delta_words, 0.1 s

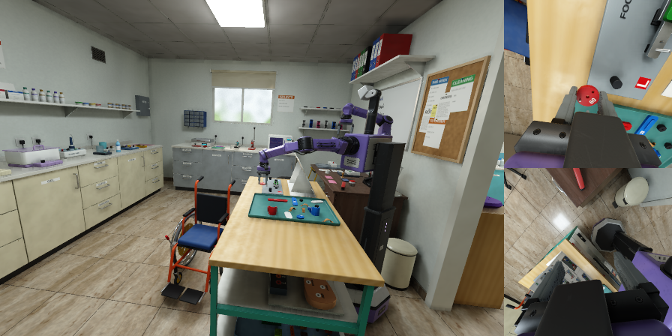R 814 62 1854, 0 100 0, 81 0 -59, 94. L 102 439 1492, -1 100 0, 100 1 -5, 41. Base. Camera 523, 1 22 98, 100 -5 0

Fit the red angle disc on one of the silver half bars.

R right 0 L right 62 up 6 away 52 ccw 16 close 10 B500500500
